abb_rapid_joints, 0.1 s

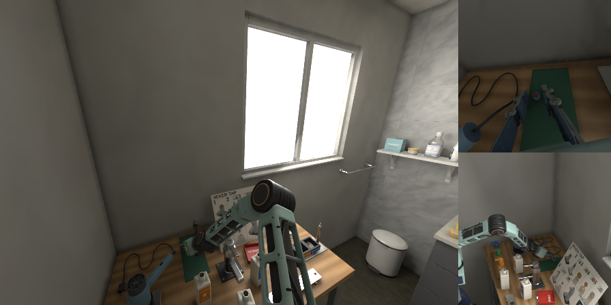R joints 31 56 40 108 11 -21 131, 696 73 53, 72 25 -65, 32 -95 -2, 32. Torso joints 402. Base. Camera 7 101 728, 90 -35 -26, -36 -93 0
MoveAbsJ [31.2,56.3,40.0,108.1,10.6,-21.0,131.2], vmax, fine, tool0;
g_MoveTo 32.4;
Set_torso [402.0];
Set_base [0.0,0.0,0.0];

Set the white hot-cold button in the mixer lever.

MoveAbsJ [30.1,59.4,39.4,105.7,10.1,-21.7,130.5], vmax, fine, tool0;
Set_base [0.1,0.0,0.0];
